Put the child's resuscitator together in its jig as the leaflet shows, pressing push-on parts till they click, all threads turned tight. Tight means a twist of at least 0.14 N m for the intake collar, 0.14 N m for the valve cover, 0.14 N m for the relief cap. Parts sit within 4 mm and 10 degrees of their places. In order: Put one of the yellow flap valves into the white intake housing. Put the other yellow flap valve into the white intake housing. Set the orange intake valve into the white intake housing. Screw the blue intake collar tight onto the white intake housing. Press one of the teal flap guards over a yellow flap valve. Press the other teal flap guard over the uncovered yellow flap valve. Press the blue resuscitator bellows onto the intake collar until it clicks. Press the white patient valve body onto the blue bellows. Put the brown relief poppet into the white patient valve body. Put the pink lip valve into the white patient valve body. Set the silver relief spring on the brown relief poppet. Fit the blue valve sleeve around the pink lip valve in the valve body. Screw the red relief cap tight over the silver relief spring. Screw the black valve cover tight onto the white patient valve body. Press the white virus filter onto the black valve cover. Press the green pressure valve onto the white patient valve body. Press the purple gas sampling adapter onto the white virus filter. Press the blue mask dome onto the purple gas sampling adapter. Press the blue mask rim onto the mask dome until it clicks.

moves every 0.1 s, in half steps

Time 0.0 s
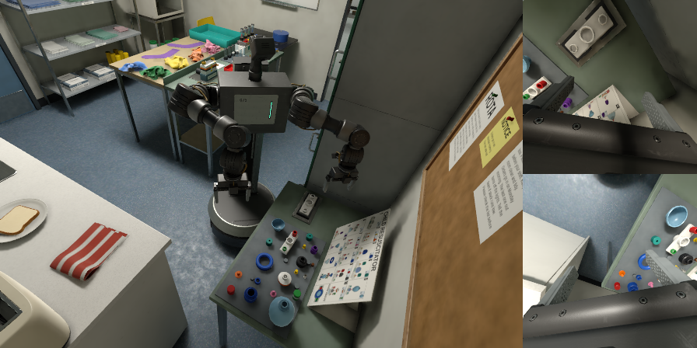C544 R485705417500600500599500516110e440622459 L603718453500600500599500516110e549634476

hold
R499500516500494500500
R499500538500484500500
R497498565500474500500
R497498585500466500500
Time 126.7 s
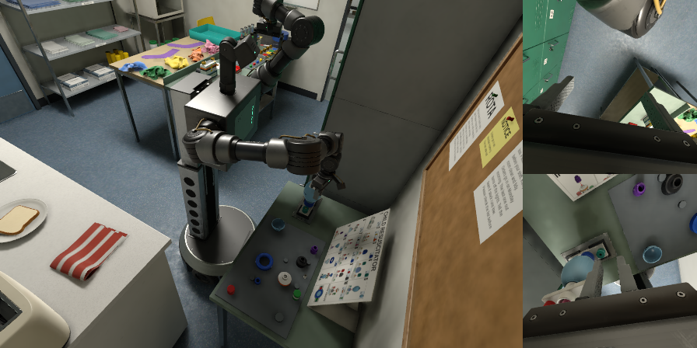C544 R576716435500600500435500424025e538622395 L513616582500599516403496525110e547573521

R483560401
R483560401
R482560400
R482560400
R482560400
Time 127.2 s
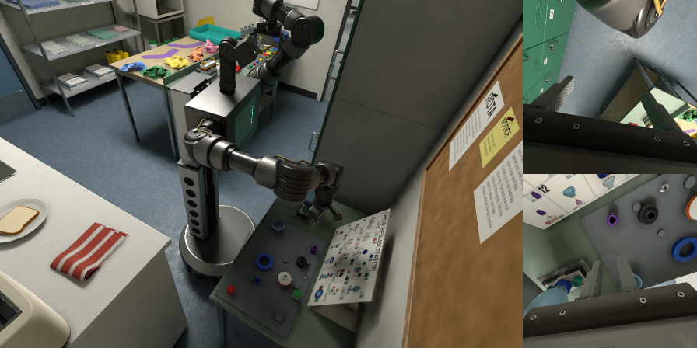C544 R572731409500600500435500424025e530631378 L513616582500599516403496525110e547573521

R482560400
R482560400e465536451
R483560398e466532458 Le497500497
R483560401e467536462
R484560405e465552459
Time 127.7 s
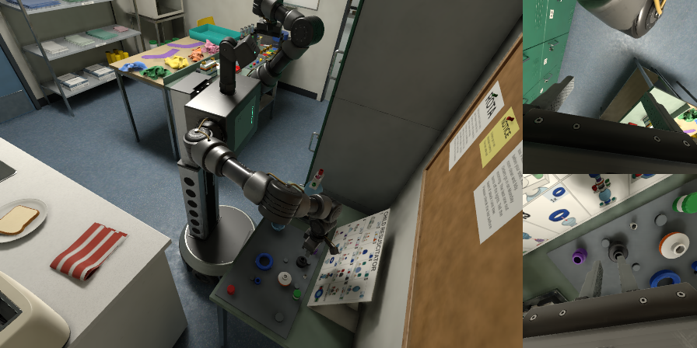C544 R568747384500600500435500424025e521641366 L513616582500599516403496525110e546573520

R484560408
R487556425
R491548452
R494532477
R499514493
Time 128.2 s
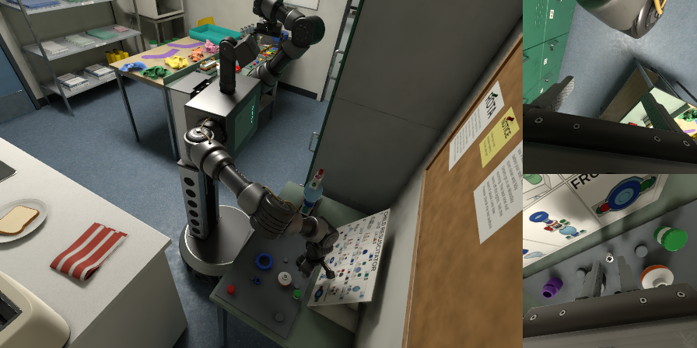C544 R565759370500600500435500424025e517652361 L513616582500599516403496525110e547573521

hold
hold
R501500501
R501502501
R501510501
R500520500
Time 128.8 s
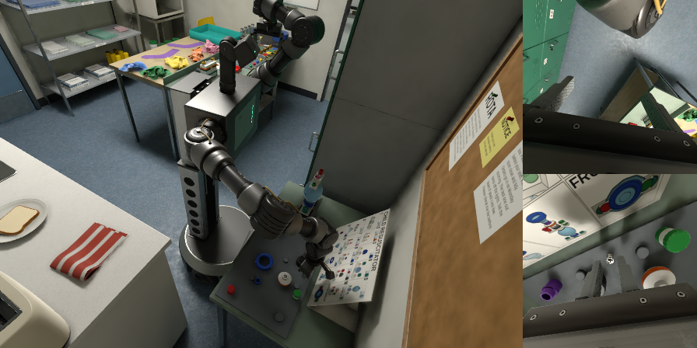C544 R566760370500600500435500424025e517653361 L513616582500599516403496525110e547573521

R500524500
R499520501
R500510500
hold
hold
R499500501500500500484
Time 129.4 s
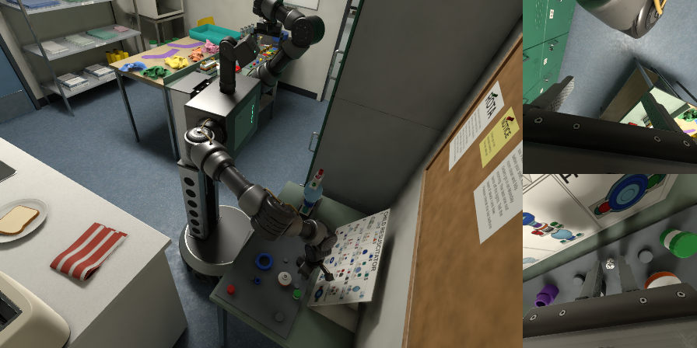C544 R566763370500600500435500424025e518655362 L513616582500599516403496525110e547573521

hold
R500500500
hold
R500496500
R501478504
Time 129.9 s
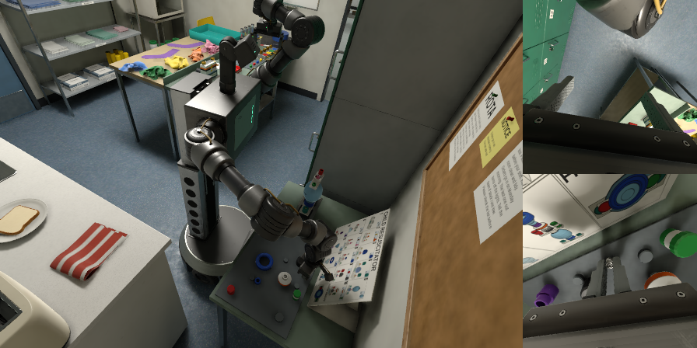C544 R566763370500600500435500424012e517655362 L513616582500599516403496525110e547573521

R503456514500500500497
R510440541
R514434571
R518434592
R520438596
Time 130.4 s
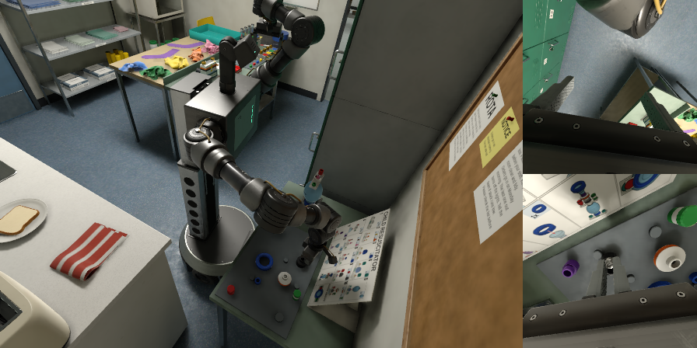C544 R568749382500600500435500424011e520647363 L513616582500599516403496525110e547573520

R523442599e538460541
R523442599
R520442596
R520440599
R520440599
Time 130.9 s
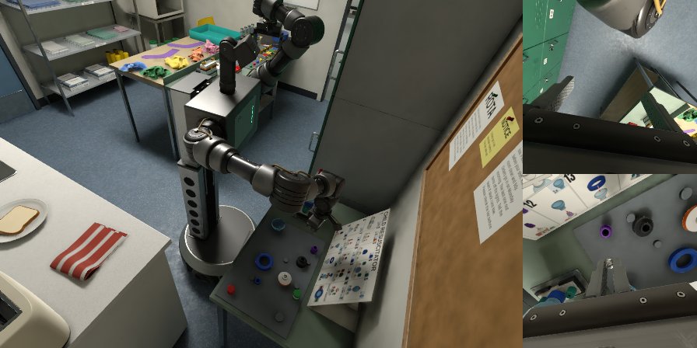C544 R573734408500600500435500424011e529637375 L513616582500599516403496525110e547573520

R520442599
R521440600
R521442598e533462569
R521440598e531458576
R521442600e527452583
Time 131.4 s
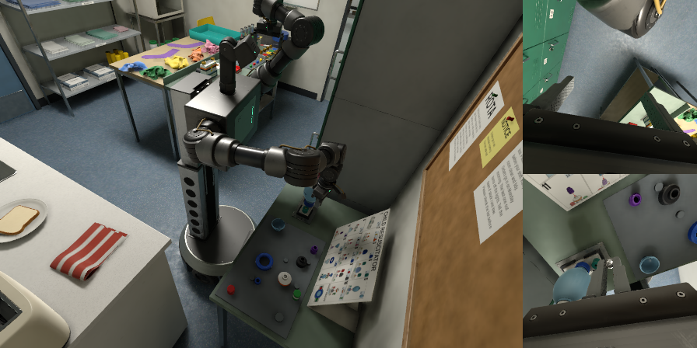C544 R578719433500600500435500424011e538628392 L513616582500599516403496525110e546573520

R521442600e523446590
R521444600e518452592
R521446600
R521452603
R521464603
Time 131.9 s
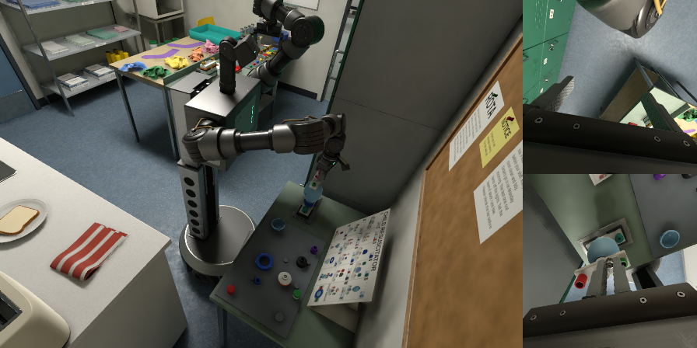C544 R584705459500600500435500424011e543618416 L513616582500599516403496525110e547573520

R521478600
R516498575
R510512547
R504512518
R501506504
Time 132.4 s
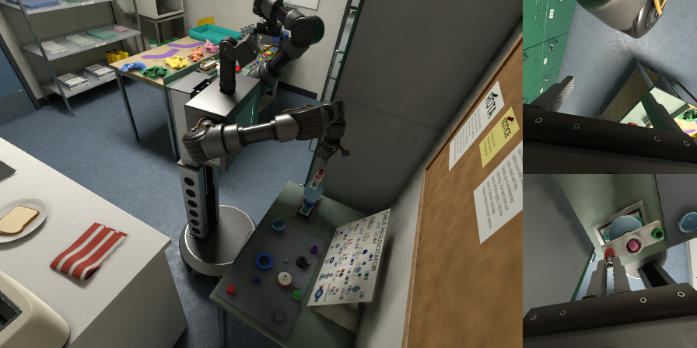C544 R587704476500600500435500424011e545619433 L513616583500599515403496525110e547573520

hold
hold
hold
R499508501
R499516501
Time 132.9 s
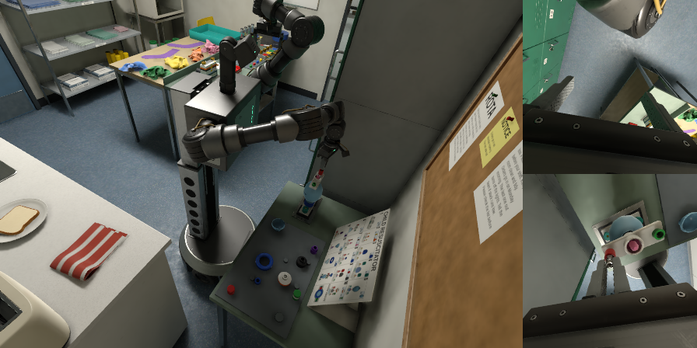C544 R587705476500600500435500424011e545619433 L513616582500599516403496525110e547573520

R499520499
R499516499
R500510500
hold
R500500500
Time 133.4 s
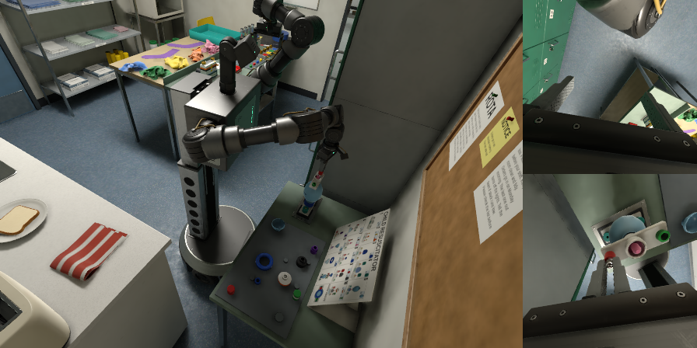C544 R587708476500600500435500424011e546622432 L513616582500599516403496525110e547573520

hold
hold
R499500499500500500509
hold
hold
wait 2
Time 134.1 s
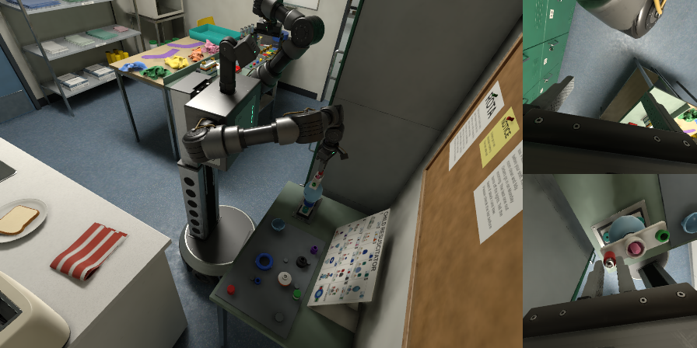C544 R587708475500600500435500424020e546622432 L513616582500599516403496525110e547573520

hold
R499488499
R496470493
R483468472
R462484439e484474425
R445504414500498500500e476470400
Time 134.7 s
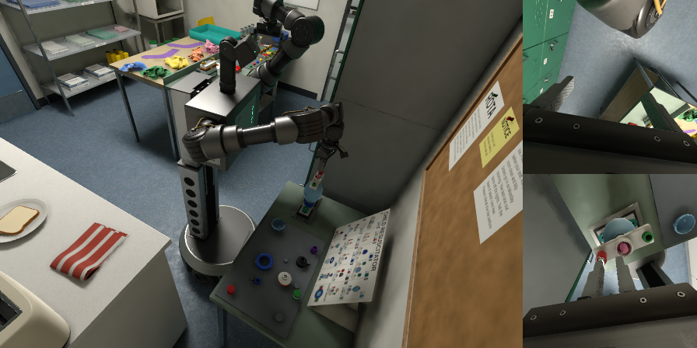C544 R583703470500600500435500424020e544617425 L513616583500599515403496524110e546573520

R438518404e473478394
R438526404500498500517e473494397
R441534407e473510400
R442540411e472520404
R443542412501498501500e469522410
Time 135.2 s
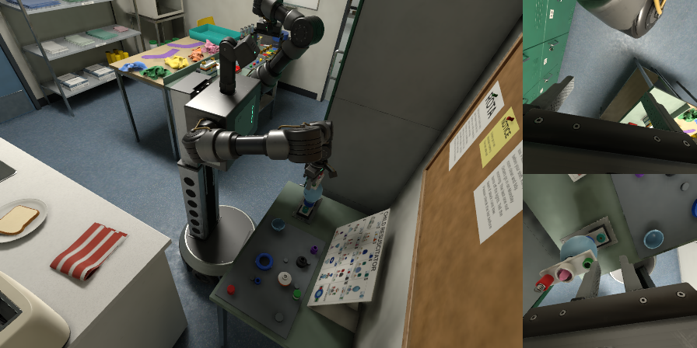C544 R568711446501600500436501423038e537617398 L513616582500599515403496525110e546573520

R443546412
R442550411499498501500
R443550412499496501500
R443550412
R445548414500498500500e448530422
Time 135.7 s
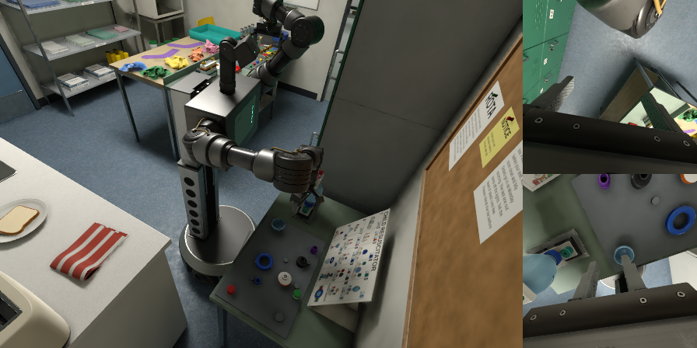C544 R554723423500600500438500422037e527625376 L513616582500599515403496525110e546573520

R443548412500498500500e443530426
R443548412e438534427
R445548414500498500500e433536431
R445550414
R445548414500498500500e418552432
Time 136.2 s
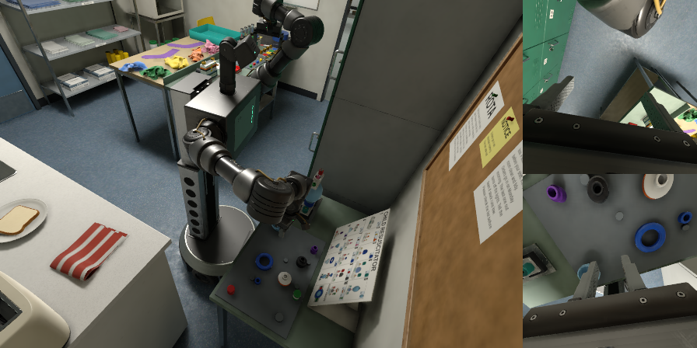C544 R540736401500600501439501421037e510633358 L513616582500599516403496525110e546573520

R443548412500498500500e411558436
R443548412e405558442
R443548412499498499500e402552451
R443548412499496499500
R445550417
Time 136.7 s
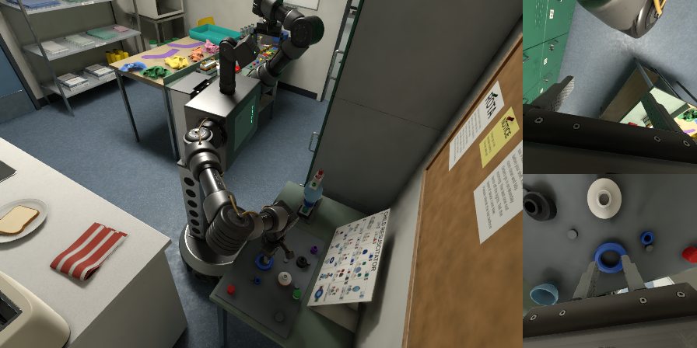C544 R525748378500600501441501419037e486647343 L513616582500599516403496525110e546573520

R448550419e415536477
R456546434e432538486
R473540456e459530493
R486528477
hold
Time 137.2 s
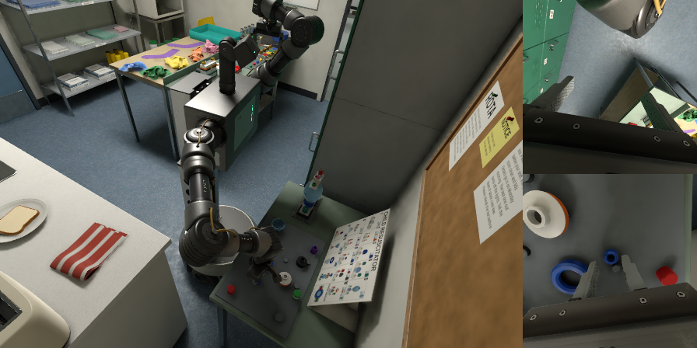C544 R516759363500600501441501419037e472655339 L513616582500599516403496525110e547573520

hold
hold
R500500500
R500502500
R500512500
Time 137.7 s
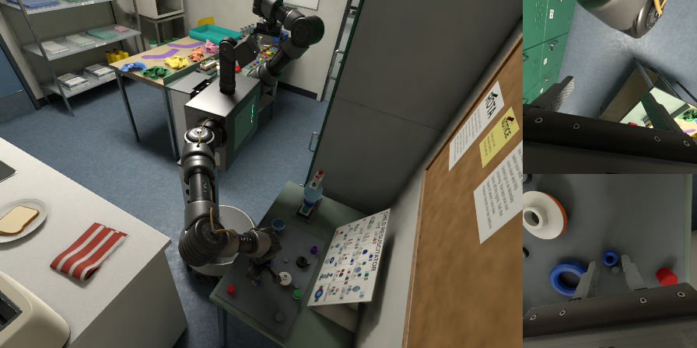C544 R516760363501600500441501419037e472655339 L513616582500599516403496525110e547573520

R500520500
R500522500
R501518501
hold
hold
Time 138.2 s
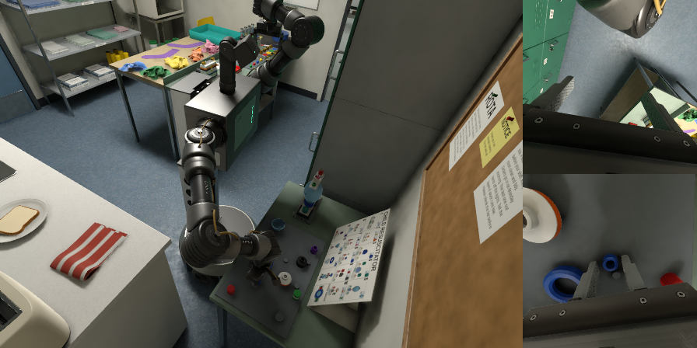C544 R516764363500600500441500419037e473657340 L513616582500599516403496525110e547573520

hold
R500500500499500501483
hold
hold
hold
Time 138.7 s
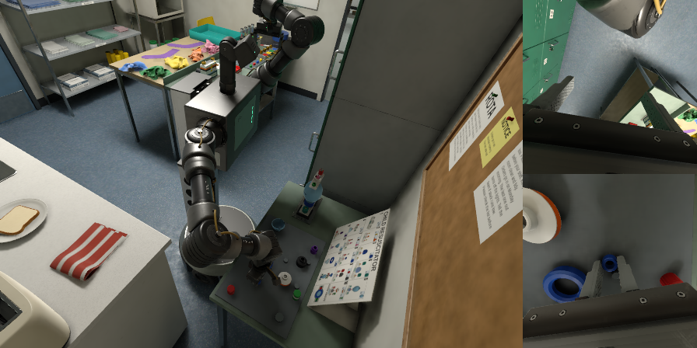C544 R516764363500600500441500419024e474657340 L513616582500599516403496525110e547573520

hold
hold
R501488501
R504468504
R516450524500496500500
R531442551501492501500
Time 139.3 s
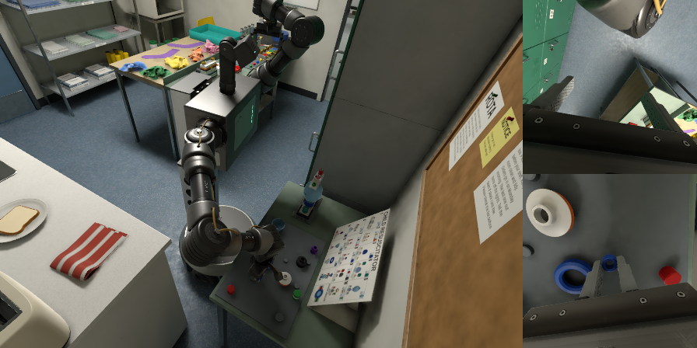C544 R518757366500600500443500418024e474655340 L513616582500599516403496525110e547573520

R548442574501488501500
R557444585500482500500e586472521
R557448588500478500500e595466532
R557450588500476500500
R557450588500476500500
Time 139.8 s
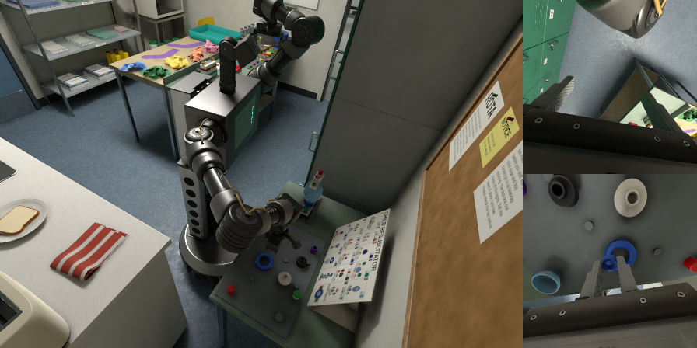C544 R532743388500600500458500409024e494647346 L513616582500599516403496525110e547573521

R555450586501476501500
R557450588501476501500
R558450586500476500500
R558450586500476500500e581456569
R558450589500476500500e576436576
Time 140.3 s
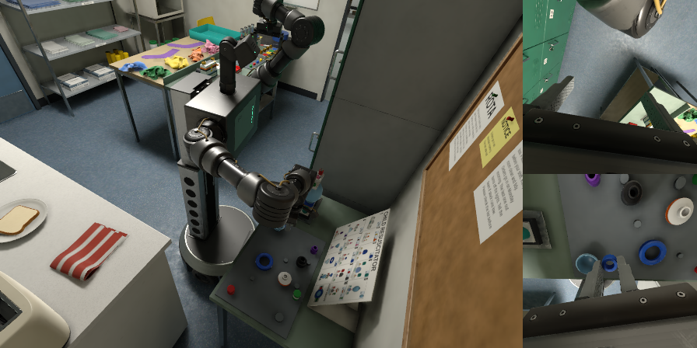C544 R546730410499600500478500402024e516638361 L513616582500599516403496524110e547573520

R557450588500476500500e569438581
R557448588501476499500e558448578
R557450588501478499500
R557450588500476500500
R558450586500476500500
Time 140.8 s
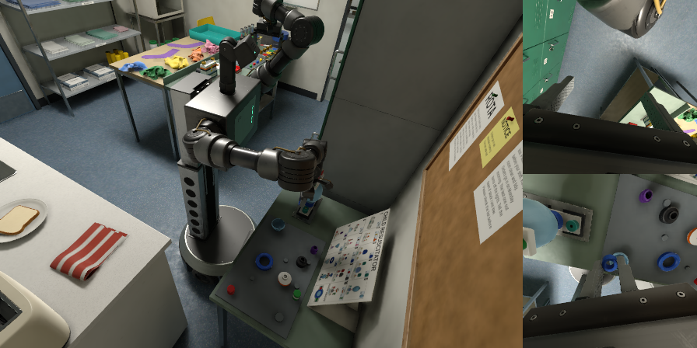C544 R561718433500600500499500400024e531625382 L513616582500599516403496525110e546573520

R557448588500476500500
R557450588500478500500
R558452589500478500500
R558456589501478499500e526468599
R557460588501478499500
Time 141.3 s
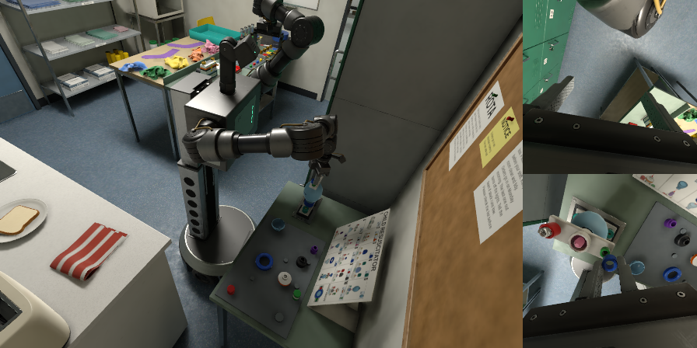C544 R575705456499600500519500402024e540618406 L513616582500599516403496525110e546573520

R548474574501484499500
R535494552500492500500
R518506527
R507506510
hold
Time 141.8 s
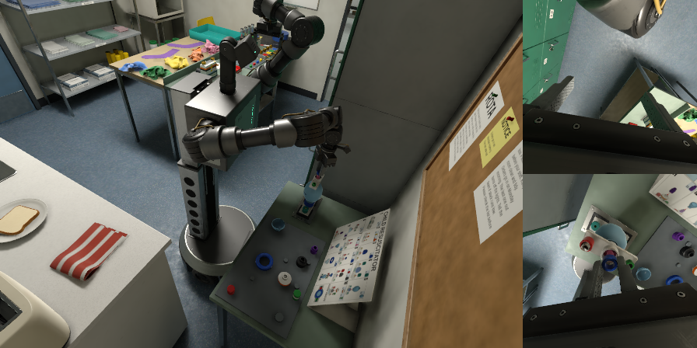C544 R582704465499600500525500403024e543617421 L513616582500599516403496525110e546573520

hold
hold
R499508499
R499518499
R499524499
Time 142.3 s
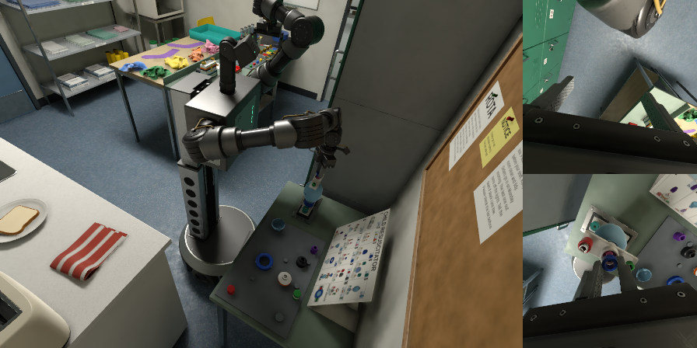C544 R581706465499600500524500403024e543618420 L513616582500599516403496525110e546573520

R499524499
R499520501
R499516501
R500510500
hold
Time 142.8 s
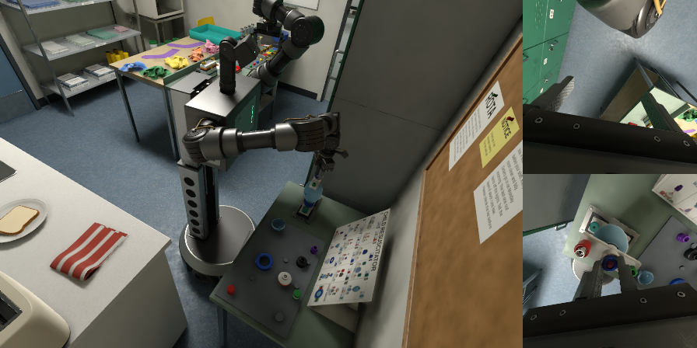C544 R581710465500600500524500403024e544621420 L513616582500599516403496525110e546573520

hold
hold
R500500500500500500510
R500500500500500500509
hold
hold
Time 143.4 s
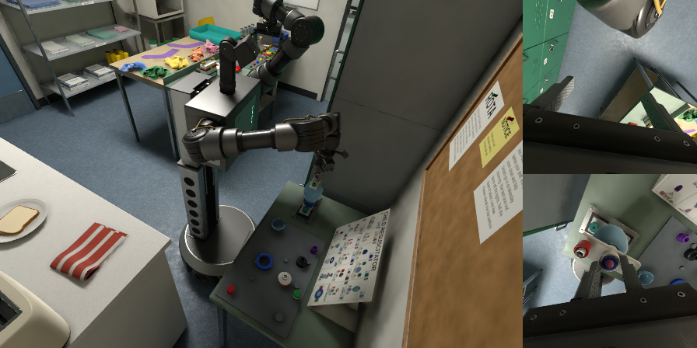C544 R581711465500600500524500403033e544621420 L513616582500599516403496525110e546573520

R499496501
R497478500
R493462493
R472472466
R449496438
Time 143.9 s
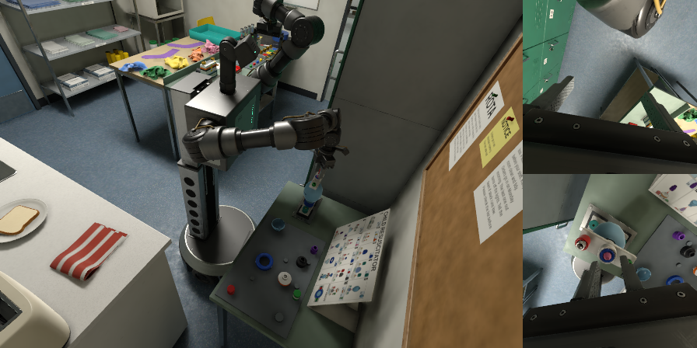C544 R579705463500600500525500403033e543617417 L513616583500599515403496525110e547573520

R436520419
R432530415500500500510
R429536415
R429538418e463516407
R431538419e460516415
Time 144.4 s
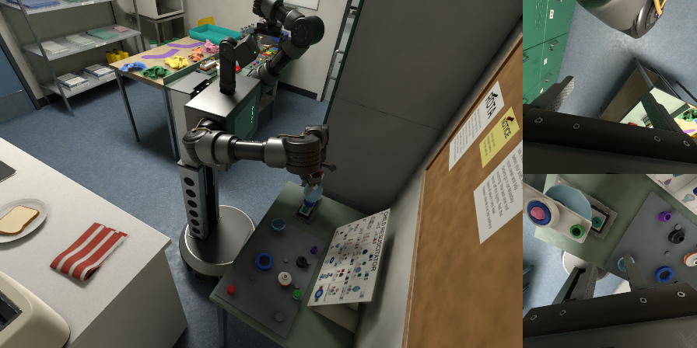C544 R562713442500600500525500403043e535621392 L513616582500599516403496525110e546573520

R431538417e456518417
R431536417
R431538417
R431538417
R432538418
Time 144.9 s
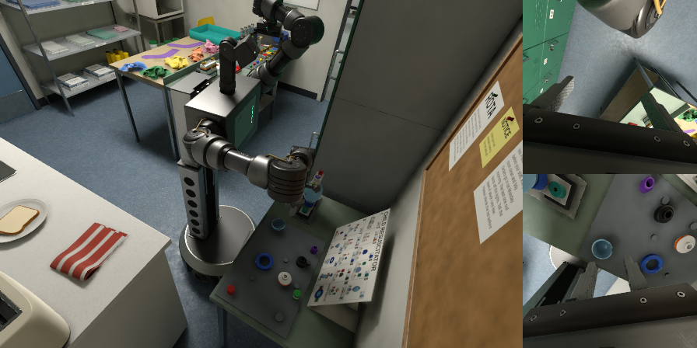C544 R545722420500600500524500403043e522627370 L513616582500599516403496525110e546573520

R431536417
R431538417e421528427
R431538417e415528432
R432536418e407530432
R432536418e401536441
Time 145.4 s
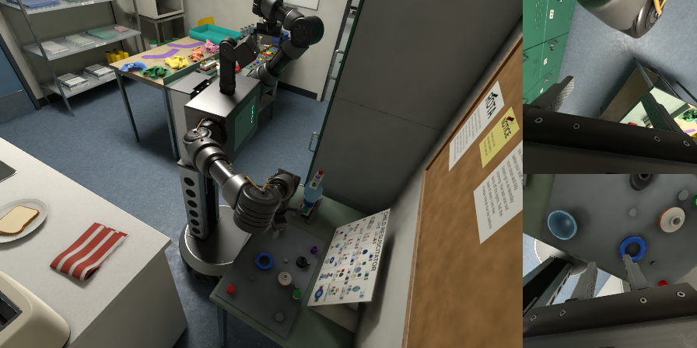C544 R527732399500600500525500403043e501635351 L513616582500599516403496525110e546573520

R432538418e395534446
R431538419e385534451
R432536418500500500500e380532459
R431538417e378534469
R431538417e371540476
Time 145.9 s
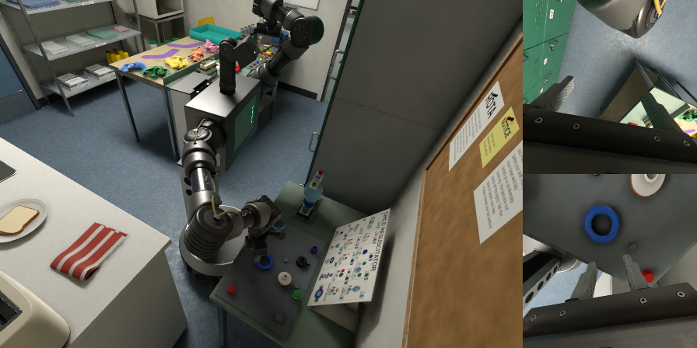C544 R510742377500600500525500403043e472644340 L513616582500599516403496525110e546573520

R431538417
R431538419
R435538424
R442540431
R458538449
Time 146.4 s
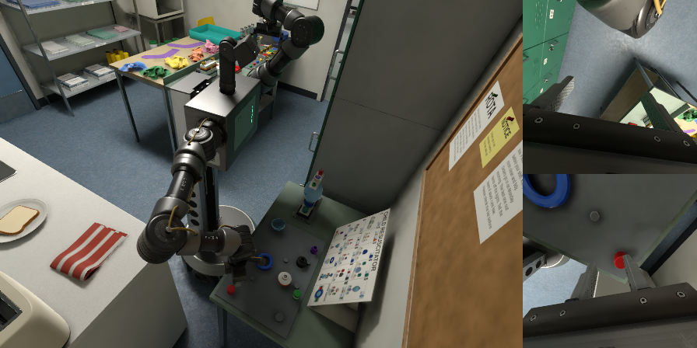C544 R493752357500600500524500403043e444652338 L513616582500599516403496525110e547573520

R476532470
R492520486
hold
hold
hold
hold
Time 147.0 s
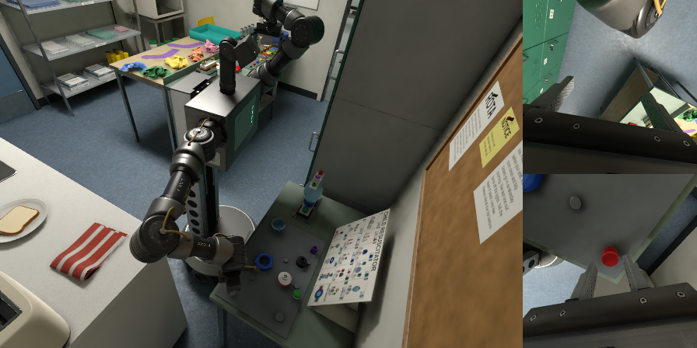C544 R490757353500600500525500403043e441653339 L513616582500599516403496525110e547573520

hold
hold
R501500501
hold
R501500501
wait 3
R500514500
R500528500
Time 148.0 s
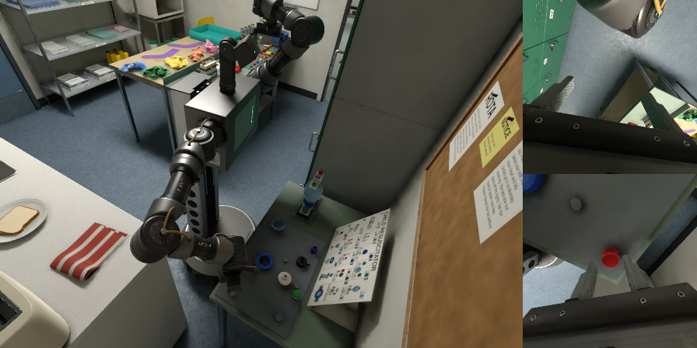C544 R490757353500600500524500403043e442653339 L513616582500599516403496525110e547573520

R500532500
R499528499
hold
R500504500
hold
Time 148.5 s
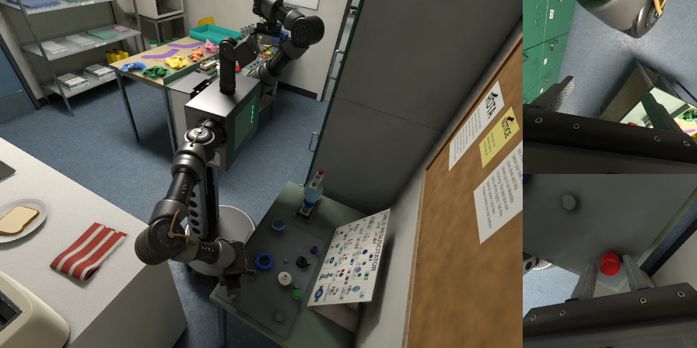C544 R490763353500600500525500403043e445655339 L513616582500599516403496525110e547573520

R500500500500500500460
R500500500500498500460
R500500500500500500460
R499500501500500500460
R499500501500500500471
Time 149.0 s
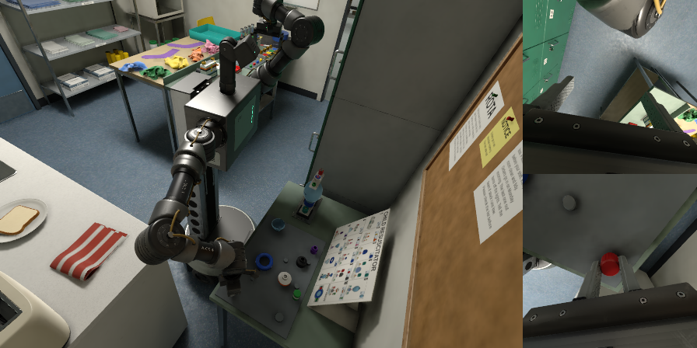C544 R490763353500600500525500403028e444655339 L513616582500599516403496525110e547573520

hold
R501488501
R504468504
R520452523500496500500
R540448548500490500500
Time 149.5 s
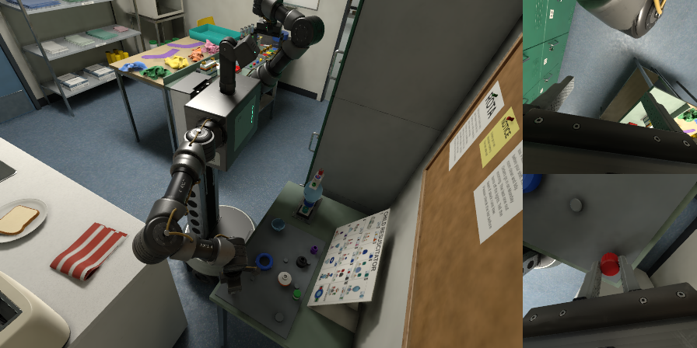C544 R491758354500600500526500403028e443653339 L513616582500599516403496525110e547573520

R557448571500482500500
R567454581500474500500
R569456583501466501500
R567458583501464501500
R565458582500464500500
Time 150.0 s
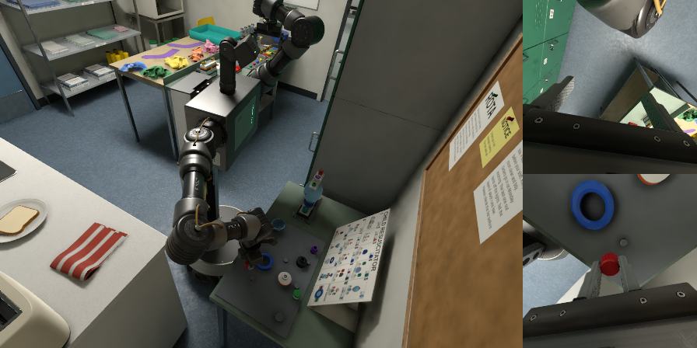C544 R507746374500600500548500412028e466650339 L513616582500599516403496525110e547573520

R567458583500466500500
R568458585500464500500e624466534
R568458585500464500500
R569458583500464500500
R567458583501466501500e606454558
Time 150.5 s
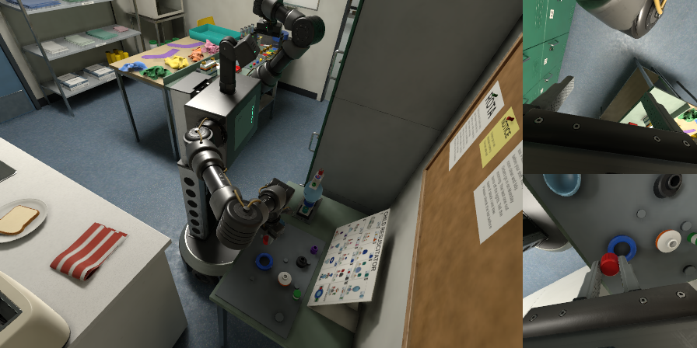C544 R524735396500600500573500432028e497642348 L513616582500599516403496525110e547573521

R567456583501464501500e602440568
R567458583500464500500e593444573
R567458583501464499500e581454575
R567458583501464499500e571464573
R568456582500464500500e565466573
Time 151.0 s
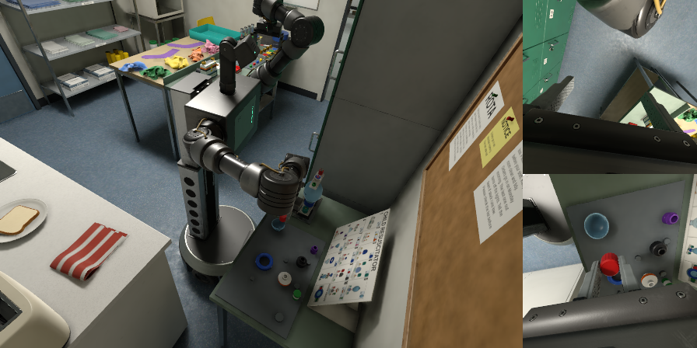C544 R541724417500600500591500458028e520629367 L513616582500599516403496525110e546573520

R567458581500466500500e559468576
R567458583500466500500e555468581
R568458585501464499500e548468582
R568458585501464499500
R567458583500464500500
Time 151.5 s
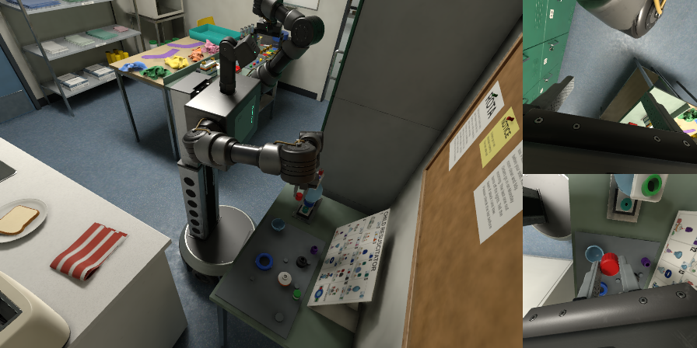C544 R558713439500600500599500488028e533621388 L513616582500599516403496525110e547573520

R567458583500468500500
R568460585501472499500
R569462583501474499500
R568466582500474500500
R565470582500470500500
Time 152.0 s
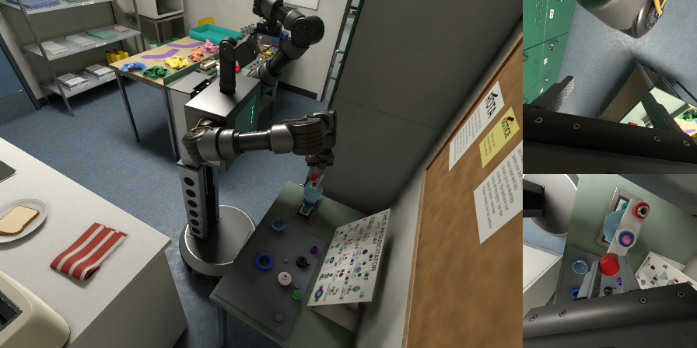C544 R575703460499600500599501514028e541615413 L513616582500599516403496525110e547573520

R562474579500466497500
R554484565500470497500
R538502547
R523510525500494500500
R508508508
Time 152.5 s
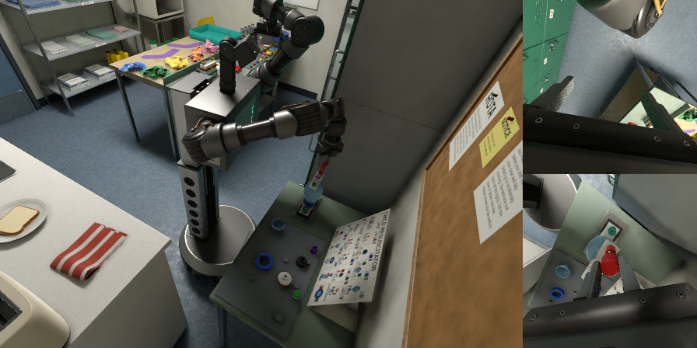C544 R587701475499600500594501533028e543615434 L513616583500599516403496525110e547573520

R501500501501500499500
R499500499
hold
R500502500
R499512501
